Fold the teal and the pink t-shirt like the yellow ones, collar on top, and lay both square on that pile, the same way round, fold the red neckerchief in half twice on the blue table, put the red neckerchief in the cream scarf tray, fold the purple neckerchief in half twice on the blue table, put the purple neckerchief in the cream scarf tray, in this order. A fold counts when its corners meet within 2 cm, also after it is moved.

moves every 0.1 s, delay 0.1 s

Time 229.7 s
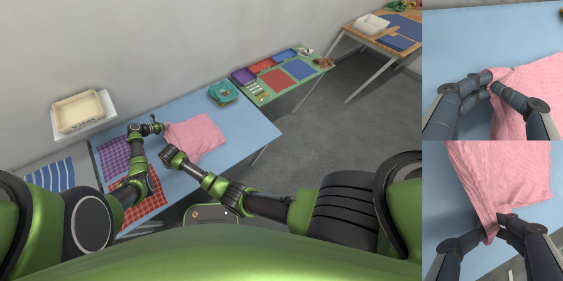C562 R460711331534585541575450543000t500496641i512507645m488508645e527649268 L422711392511577563598481506000t500505641i512493645m488493644e432648279

R480517486498500500500 L479517486
R480516486498500500500 L480516487
R481516486498500500500 L481515488
R482515487498499500500 L482514489
R483514487 L483513489
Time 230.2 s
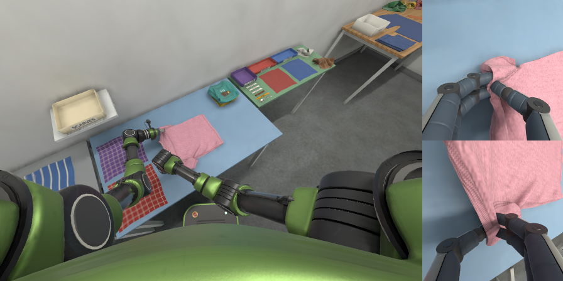C562 R452718326534585539574450544000t500496641i512507645m488508645e520646269 L414718387511577563598481506000t500505641i512493645m488493644e428648278

R485512488498499500500 L484511490
R487511489498500500500 L486510491
R490507492 L490507494
R495504495
L498501498
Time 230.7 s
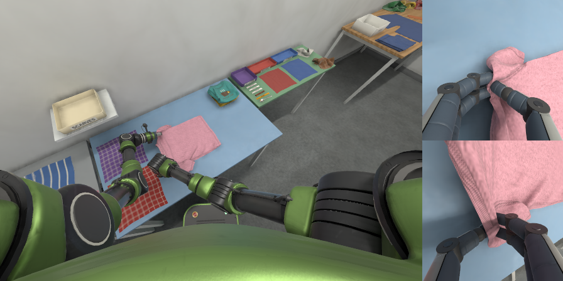C562 R445722318534586538574450546000t500496641i512507645m488508645e514643266 L407722379511577563598481507000t500505641i512493645m488493644e424646275

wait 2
L500498500
hold
R501500499
R500502499499500501500 L499501500
R499505498498501502500 L498504499
R499507497496501503500 L497506498
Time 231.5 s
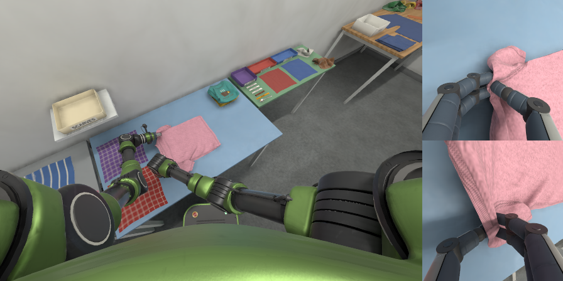C562 R445722318534586537574451546000t500496641i512507645m488508645e513642267 L406723379510577563598481507000t500505641i512493645m488493644e424646275

R498508497496501503500 L497507498
R498507497496501503500 L497506498
R498505498496500503500 L498505498t500490495i500511495m500509496
R498503497496500502500t500507497i500491496m500492496 L498503499t500492497i500509496m500507497
R499501498497500502500t500496502i500501500m500501500 L498501499t500493498i500508497m500506498
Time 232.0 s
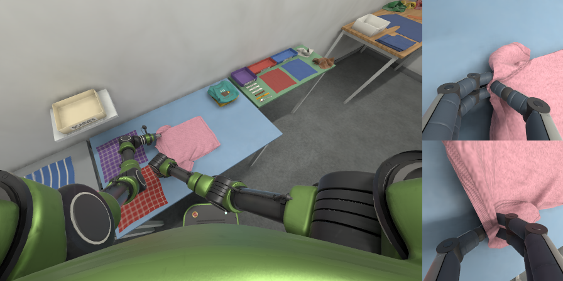C562 R444726317531589533576456547000t500496641i512507645m488508645e512641268 L405726378511577563598481507000t500505641i512493645m488493644e422645277

R499500498497501502500t500489504i500507501m500507501 L498500499t500497499i500504498m500503499
R499500498t500487504i500508501m500508501 Lt500506502i500497500m500496501
R499500498498501501500t500483503i500512501m500512501 L499499498t500514503i500489501m500489501
R499499498498501501500t500493501i500506501m500505501 Lt500512504i500492502m500492502
R499499498497501501500t500491500i500509500m500508500 L499499498t500516502i500486501m500486501
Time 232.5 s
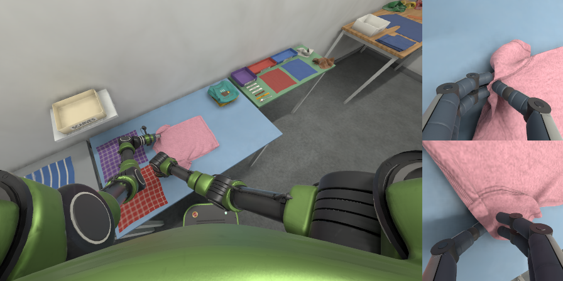C562 R443726317530591529577459548015t500484645i512515646m488515646e512641269 L404726378510577563598481507003t500510643i512490645m488489645e422644277

R499499498497501502500t500497500i500504500m500504500 L499499497t500506501i500494501m500495501
R497499498496501503500t500495500i500505500m500506500 L497499496t500508500i500492500m500492500
R496498496495501505500t500497500i500504500 L495498495t500503500i500496500m500497500
R493497494495502506500 L493497494t500504500i500496500m500496500
R492497492494502507500t500498500m500502500 L491496493i500497500m500497500
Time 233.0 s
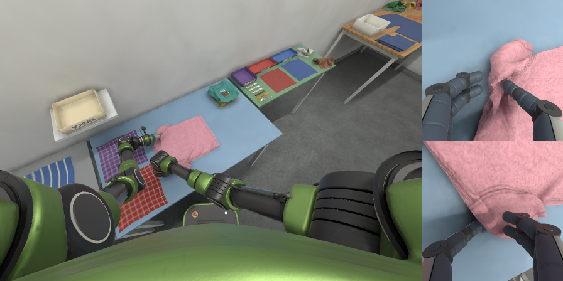C562 R442726316528593525579463549032t500475646i512523647m488524646e511640270 L403726377510577563598481507030t500524645i512477647m488477647e421644277

R491496491494502507500 L490496492t500502500
R491495491494502507500 L489495491
R491494492494503507500 L489494492
R493492493495503507500t500501500 L490492492t500499500i500501500
R494489493496503506500 L492489493501501500500t500499500m500501500
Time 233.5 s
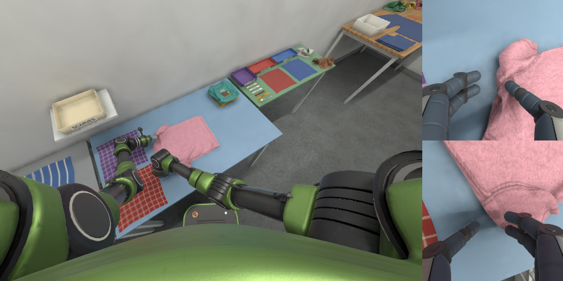C562 R438725313520597517583475549035t500473646i512525647m488525647e513641270 L399725374510577563598481507035t500527645i512474647m488474647e420645275

R496485494497503506500 L493485494
R496481494497504505500i500499500m500499500 L494480494t500499500
R497478495498504505500t500501500 L495477495i500501500
R499476496499504504500t500504499i500497499m500497499 L497476496499499500500t500499500m500501500
R500476497499505504500t500501500i500499500m500498500 L498475497498498500500
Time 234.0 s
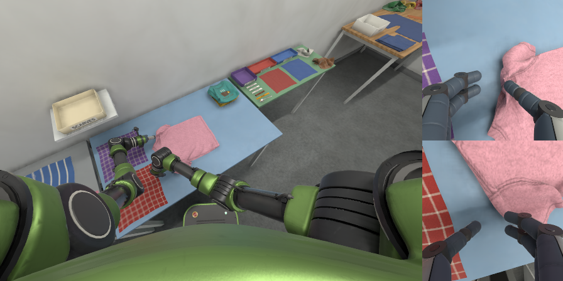C562 R435720311513599511587483546034t500474646i512525647m488525646e516643268 L396720372511576564598481506033t500526645i512475647m488475647e421646272

R504476499500506504500t500504499i500497500m500497500 L500474496497495499500t500499500i500501500m500501500
R507475501500506504500t500499500i500501500m500501500 L501473494496493499500
R512474503500507505500i500499500m500500501 L504472491494491499500m500501500
R515474505501507505500t500500501m500500501 L505471489493490499500
R519473507501508505500t500500501m500499500 L507469487493490499500t500499500i500501500m500501500
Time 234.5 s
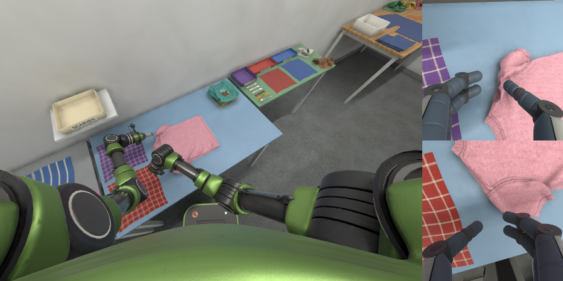C562 R436710311508599510591489540030t500476645i512523646m488523646e521646266 L395710371508579561597480513031t500525645i512477647m488476647e425649267

R522473510501508505500i500500501 L508469486492489498500
R524473512501508504500 L509468485492489498500t500496499i500503499m500503499
R526472513501507504500i500499500 L511468484492489498500t500499500i500501500m500501500
R527472513501507504500 L511467483493489498500
R527473513501506504500 L511468483494490499500
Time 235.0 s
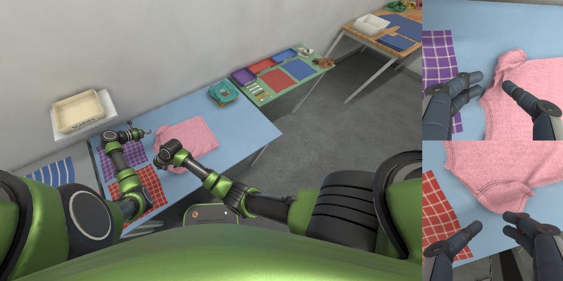C561 R445701319503599511595494530029t500476646i512523647m488522646e530650267 L399699370501585553594481529027t500522645i512478646m488478646e431653264

R520480509 L509477487495493499500
hold
R505495502500501500500
L501498499
R501499500
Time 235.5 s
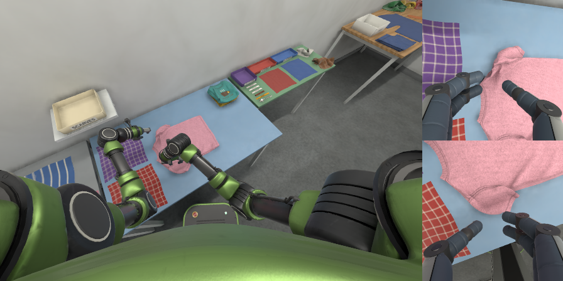C561 R451694322499599511597498525029t500476646i512522646m488522646e534652266 L401691365498588547591482538028t500523645i512478647m488478647e434654261

hold
hold
hold
hold
R502500499 L502498499
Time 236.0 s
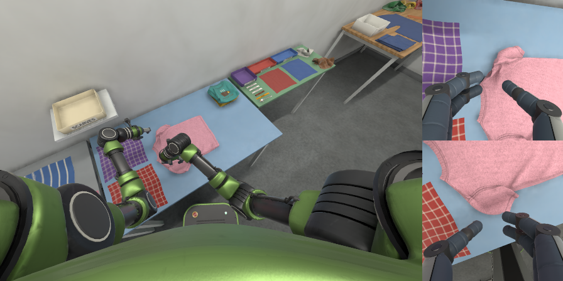C562 R452693323500599511597497524029t500476646i512522646m488522646e535652266 L401691365498588547591482538028t500523645i512478647m488478647e435654261

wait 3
B500500501
B503496508
R501499499 B509488521
L501499500 B517479538
B523471552
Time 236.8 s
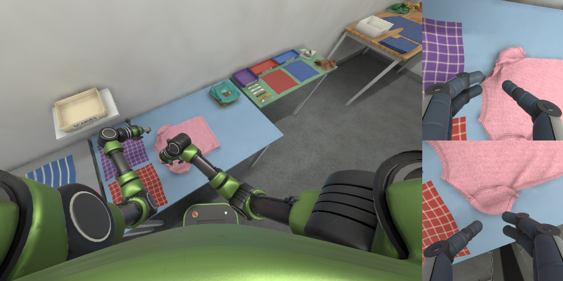C561 R452694323500599511597497525029t500476646i512522646m488522646e536652268 L401691365498588547590481539028t500523645i512478647m488478647e436654261

B528466564
B531462571
B534460575
B533460575
B532463572
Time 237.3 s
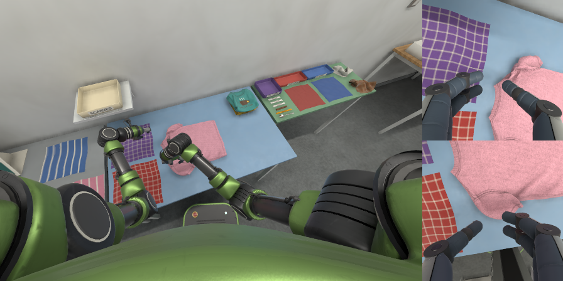C561 R449693321499599511596498528029t500476646i512522646m488522646e534651268 L397690362496588547589482542028t500523645i512478647m488478647e434653259

B528467564
B523472553
B516479539
B510487524
hold
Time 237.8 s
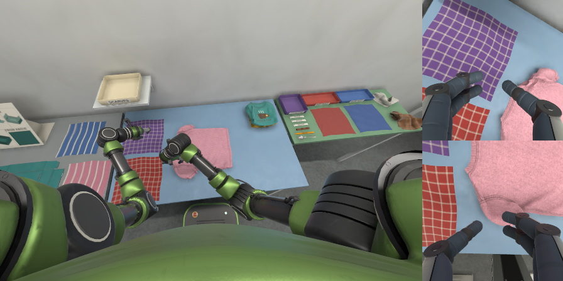C562 R449692322500599511597498526029t500476646i512522646m488522646e533650266 L398689363497588547590482540028t500523645i512478647m488478647e432652259

hold
hold
hold
hold
hold
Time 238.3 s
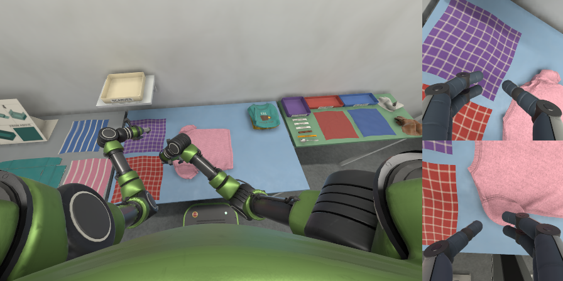C561 R450692322500599511597497525029t500476646i512522646m488522646e533650266 L399689364498588547590481539028t500523645i512478647m488478647e433652260

hold
hold
hold
hold
R501503499e500503501 L501503499e500503501
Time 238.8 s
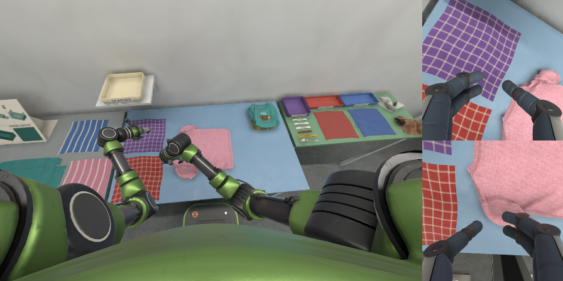C561 R450692322500599511597497525029t500476646i512522646m488522646e533650265 L399689364498588547590482539028t500523645i512478647m488478647e432652260

R501510500e500511501 L501510500e500511501
R502520500e500520501 L502520500e500520501
R501529499e500526500 L501529499e500526501
R501534499e500529500 L501533499e500528500
R501533499e500529500 L501532499e500529500
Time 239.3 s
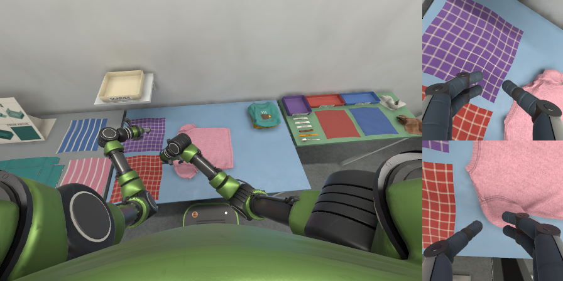C561 R452692323500599511597497524029t500476646i512522646m488522646e535650267 L402689366498588547591482538028t500523645i512478647m488478647e435652262

R501531499e500529500 L501530499e500529500
R501527499e500529501 L501527499e500529501
R501522499e499529501 L501521499e499529501
L501513499
hold
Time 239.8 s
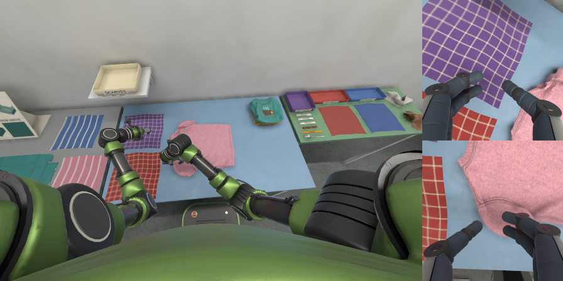C562 R449694321500599511597497524029t500476646i512522646m488522646e532651264 L398691364498588547590482538028t500523645i512478647m488478647e431653259

hold
hold
R502500499 L502499498
R508500500500504500500 L507499495499498500500
R516500501499507500500 L513499490497496499500
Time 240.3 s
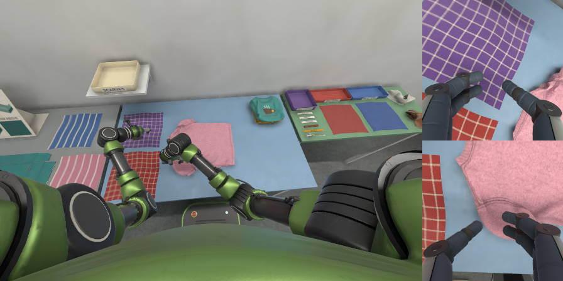C561 R453690323500599511597497524029t500476646i512522646m488522646e536649267 L403688366498588547591482538028t500523645i512478647m488478647e436651262

R524499501499511501500 L519499486496494499500
R529499501499513501500 L523500482495493498500
R533499502499516501500 L525500480495492498500
R536499502499517500500 L527500478494492498500
R539499503499518500500 L529500477494491498500
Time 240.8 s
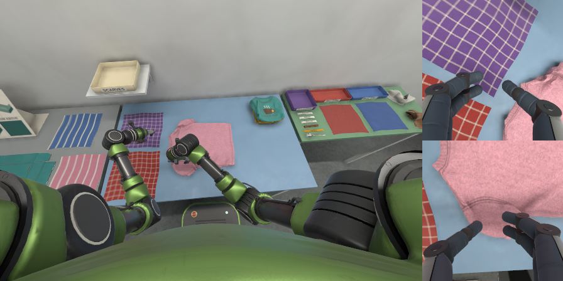C561 R462690324500600510600499509029t500476646i512522646m488522646e541650263 L410688360496591542587482547028t500523645i512478647m488478647e440652256

R540499503499519501500 L532500476493491497500
R543499503499520501500 L534500474493490497500
R545499503498521501500 L535499473492489497500
R547499504498522500500 L536499472492489497500
R548499504498523500500 L537500471492488497500
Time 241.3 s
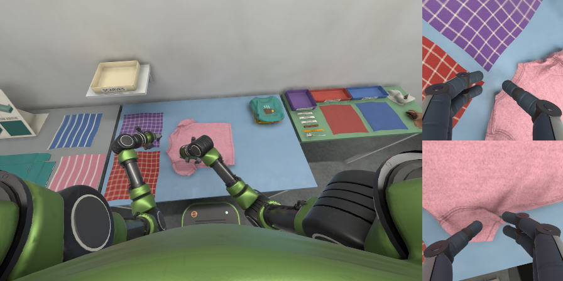C561 R478690326502600507598500483029t500476646i512522646m488522646e550652257 L422688351494595532579485559028t500523645i512478647m488478647e446653246

R548499504499524500500 L537500471492488497500
R549499504499524501500 L538500470492488497500
R549499504499524501500 L538500470492488497500
R549499504498523501500 L538500471492488497500
R548499504498523500500 L537500471492489497500
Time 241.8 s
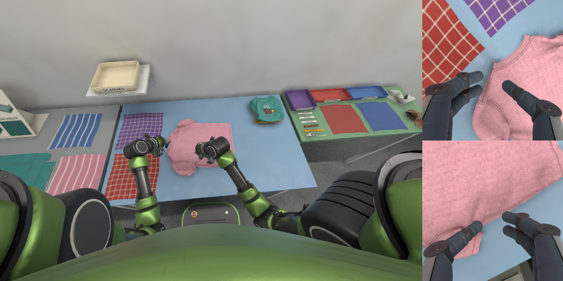C561 R497690328502600504588500453029t500476646i512522646m488522646e558653248 L436688340494598520568489573028t500523645i512478647m488478647e450652235

R547499503498522500500 L535500472492489497500
R545499503499522500500 L534501472492489497500
R544499503499521500500 L533500474493489497500
R542499503499520500500 L532500475493490497500
R539499503499519500500 L530500476493491497500
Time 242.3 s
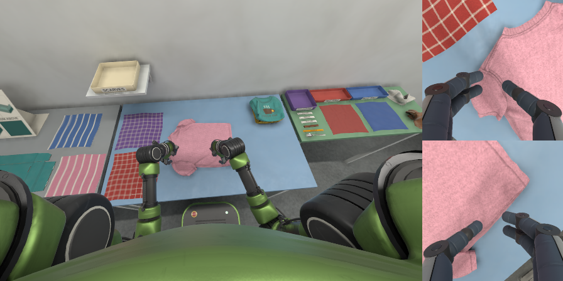C562 R514694327502600501570499429029t500476646i512522646m488522646e561657238 L449693327495599509556495583028t500523645i512478647m488478647e448655223

R536499502499517500500 L528500478494491497500
R534499502499516500500 L525500479494492497500
R530499502499514500500 L523501481495493498500
R527499502499513500500 L520500483495494498500
R519500501499509500500 L514500488
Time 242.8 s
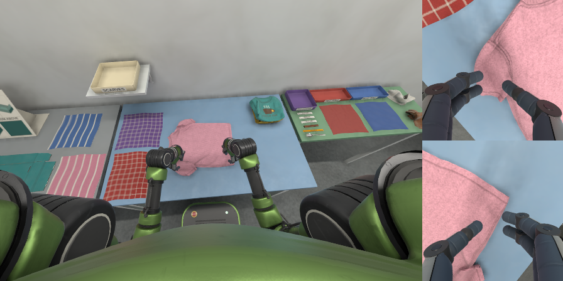C562 R528694328501600499553499415029t500476646i512522646m488522646e561656233 L459694318498600501546500589028t500523645i512478647m488478647e444654218

L508500493498497499500
L503500497
hold
hold
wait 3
R499499500 L499500500
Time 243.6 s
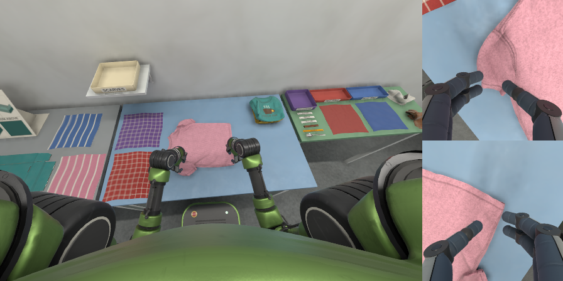C562 R531694328501600498547498412029t500476646i512522646m488522646e560656232 L462694316499600498543502590028t500523645i512478647m488478647e442654218

hold
hold
R499500499
L500500499
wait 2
R499504498t500502499 L501504496t500504500i500496500m500496500
R498508497i500499500m500499500 L502509493
R497514495t500501500 L503514489t500504500
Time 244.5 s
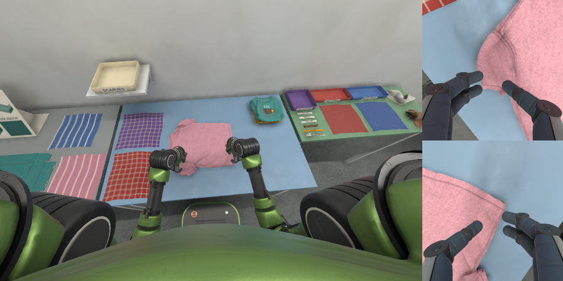C562 R531694329501600498547498412029t500477646i512522646m488522646e560656233 L462694316499600498543502590029t500523645i512478647m488477647e442654218

R497517494 L504517488
R497520493500499500500 L504519487
R497521494 L504521488500499500500
R497523495 L503522490
R498522496 L502522493
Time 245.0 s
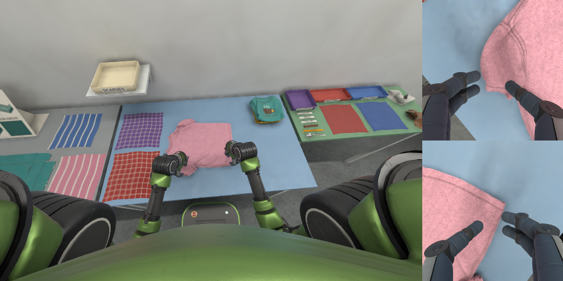C562 R530701327501600498548498412027t500477646i512521646m488521646e561656230 L463701312499600498543502590036t500527645i512474647m488474647e440652213

R499522498 L501522495
R499520498 L500520498
R500518499 L500518499
R500516499 L500516500
R500513500 L500514499
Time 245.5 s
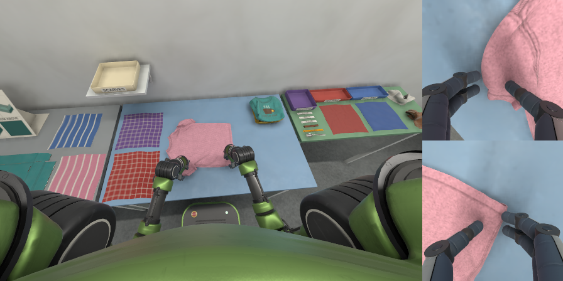C562 R529709326501600498548498412027t500477646i512521646m488521646e562656229 L464709311499600498542502590036t500527645i512474647m488474647e439652211

R500511500 L500511500
L500507499
hold
hold
Lt500501501
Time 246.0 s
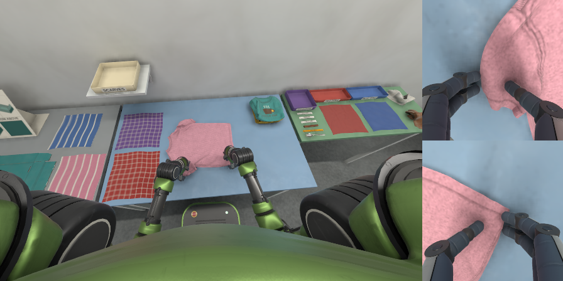C562 R529713326501600498548498412026t500478645i512521646m488521646e562656229 L464713311499600499543501591035t500526645i512474647m488474647e439652212

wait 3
Lt500502501
Rt500503500i500498500m500498500 L500503499t500498500i500503500m500503500
R500503500t500509497i500493498m500493498 L500503500t500491498i500508498m500508498
Rt500515494i500488496m500488496 L501503501t500484495i500513497m500512497
R499503501t500516494i500487496m500488496 L501503501t500483494i500513496m500513496
Rm500491497 L501502501t500487496i500510497m500510497
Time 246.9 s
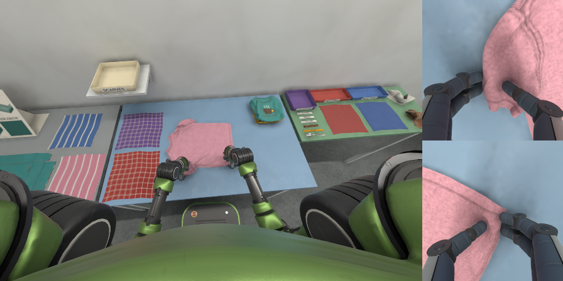C562 R529713327501600498548498412013t500486643i512516645m488516645e562656229 L464713311499600499542501591022t500519643i512480645m488480645e439652212

R499500502t500507498i500494499m500494499 L501500502t500492498i500508498m500508498
R499500501t500506498i500494499m500494499 L501500502t500495499i500506499m500506499
R499500502 L501500502t500495499i500505499m500505499
Rt500507497i500494498m500493498 L501500502i500505499m500505499
R499500502i500494498 L502500502t500495499i500505499m500506499
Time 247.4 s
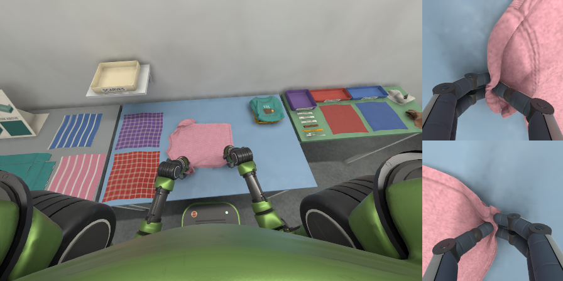C562 R529713327501600498548498412000t500493641i512509644m488510644e561656230 L464713312499600498542502591000t500508640i512490643m488490643e440652213

R499500502t500508497 L502500502t500494499i500506499
R498500502 L502500502t500494498m500506498
Ri500493498 L501500503t500493498i500507498m500507498
R499501501m500492497 L501500503t500493497i500508497
R499501502t500508497 L501500503
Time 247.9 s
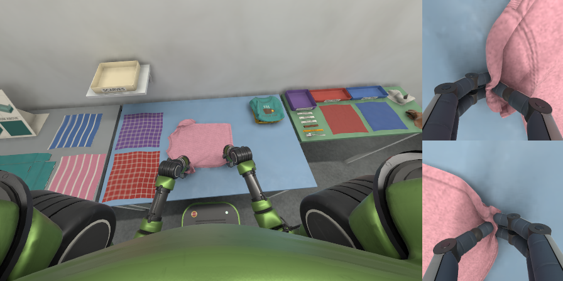C562 R528713328501600498548498412000t500493641i512509644m488510644e561656231 L465713313499600498542502591000t500507641i512491644m488491644e440653214

R499501502 Lt500492497m500508497
L501500502i500508497
Rt500509496
Ri500492497m500491497 Li500509497
Lm500509497
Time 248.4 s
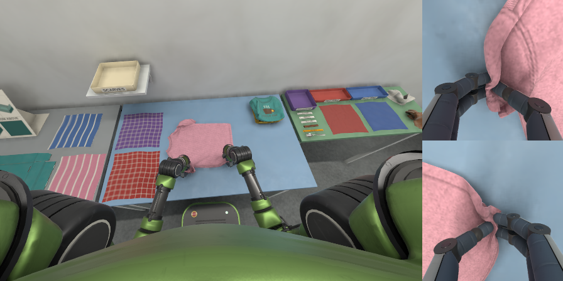C562 R528713329501600498548498412000t500493642i512509644m488510645e561656232 L465713314499600498542502591000t500507642i512491644m488491644e440653215

hold
Lt500491496
R500499501 L500499501
R500497502 L500495503
R500493503 L500489505i500509496
R500490503 L500484507
R500488503 L500482507
R500488502 L499483507
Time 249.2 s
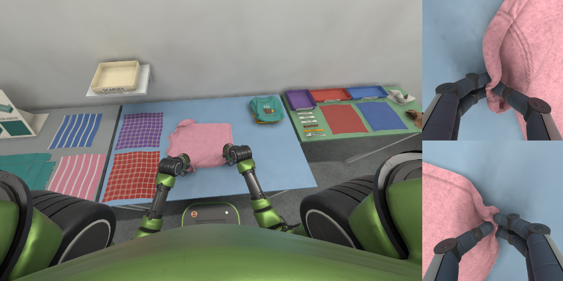C562 R528712329501600498548498412000t500493642i512509644m488510645e561656232 L465711315499600498542502591000t500507642i512491645m488491645e440653216

R500490502 L499486505
hold
L500496501
hold
hold
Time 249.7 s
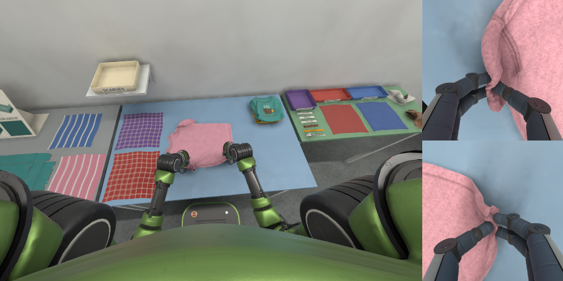C562 R528708330501600498548498412000t500493642i512509644m488510645e560656233 L465706317499600498542502591000t500507642i512491645m488491645e441654218

hold
R500498500 L500496501499500500500
R500496502499500500500 L499492504
R501494503498500500500 L499487507498499500500
R502493504497500500500 L498485508497499500500
R502492505496500500500 L498484510496499500500
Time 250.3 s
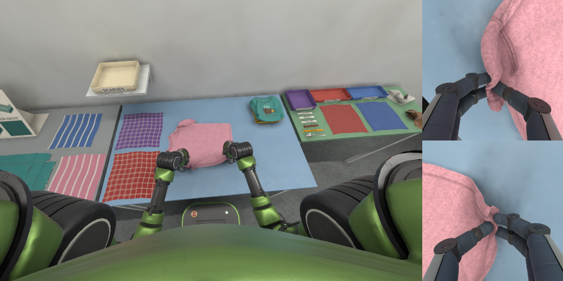C562 R528707331501600497548497412000t500493642i512509644m488510645e560657234 L465704319499600497542503591000t500507642i512491645m488491645e441654220

R502491506496500500500 L498483511496500500500
R502491506495501500500 L498483513496500500500
R502492506495501499500 L498483514495500500500
R502492508495501499500 L497485516495499500500
R502493508494501499500 L497487518494499500500
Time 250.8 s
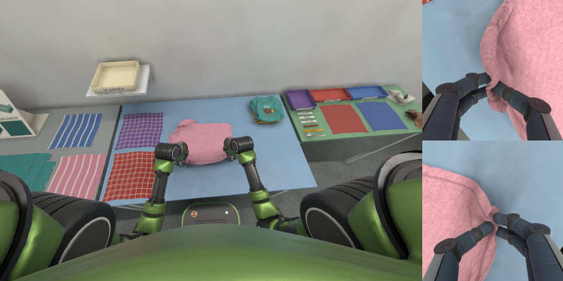C562 R529704333501600491547491412000t500493642i512509644m488510645e558657239 L464697323499600491542509590000t500507642i512491645m488491645e443656227

R502495509494501500500 L498490520493499500500
R502497509493501500500 L498492522492499500500
R502498511492501500500 L499495524491499500500
R502499511491501499500 L498496526491499500500
R502499512490502499500 L498497528490499500500
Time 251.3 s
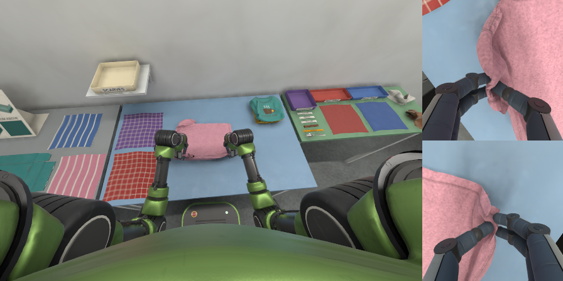C562 R529703337501598482546483413000t500493642i512509644m488510645e556658247 L463694331499598481540518590000t500507642i512491645m488491645e446658241

R501499513489502499500i500492497 L498498530490499500500
R501499513489502499500 L498498530489499500500m500509496
R501499513489501499500t500509496 L498498530489499500500
R501499512489501499500 L498499528490499500500
R501500511489501499500i500492497 L499500526490499500500
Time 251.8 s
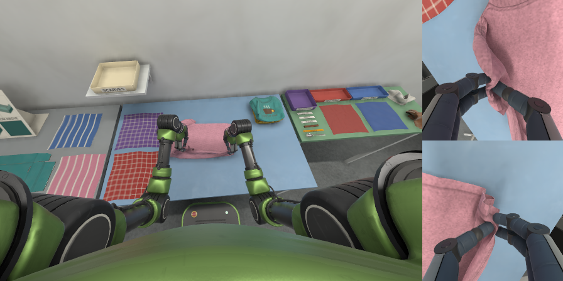C562 R530703341502595467544470415000t500493642i512509644m488510645e554657259 L462694342500594467539531587000t500507642i512491645m488491645e448656260

R500501511490501499500t500509496 L499503524491500500500
R500503510491501500500m500491496 L499507523492500500500
R500504510492500500500 L499511521492500500500
R500506508492500500500 L499514519493499500500i500510496
R500507508493500500500t500509496 L499516518493499500500
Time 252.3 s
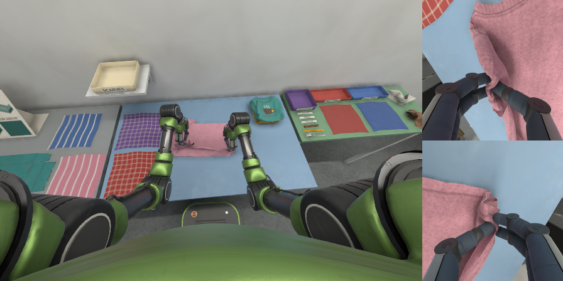C562 R530704345502589455543459420000t500494642i512508645m488510645e552654270 L462696352500589455539541582000t500507642i512491645m488491645e449652275

R501507507493500500500 L499517516494499500500
R501508506494500500500 L500517515495499500500
R500507506494500500500 L500517513495500500500
R500507505495500500500 L500516511496500500500
R500506504496500500500t500509496 L499514509496500500500
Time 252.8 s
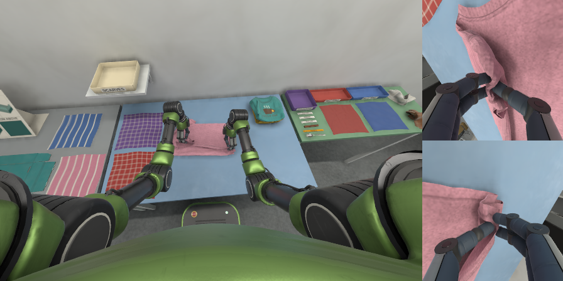C562 R530707348502585447543451424000t500494642i512509645m488510645e551652278 L462703358500585448538548579000t500507642i512491645m488491645e449647285

R500504502497500500500 L499509506
R500502501 L500505503
Ri500491497
hold
hold
Ri500491496m500490496
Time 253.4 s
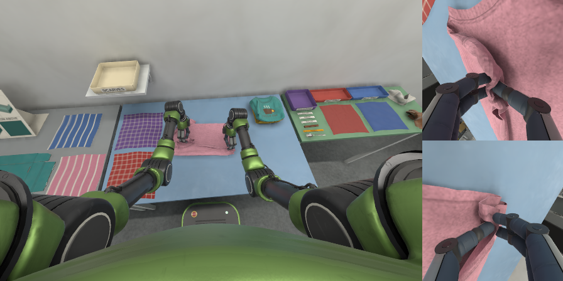C562 R530708349502583444543449426000t500494642i512508645m488510645e551651281 L462706360500584445538551577000t500507642i512491645m488491645e449644290

Rt500510496
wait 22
R500500501 L500500499
R500501502499500500500 L500501500
R500501505 L499502500499500500500
R500502506 L499503501
R500501506499500500500m500490496 L500503501
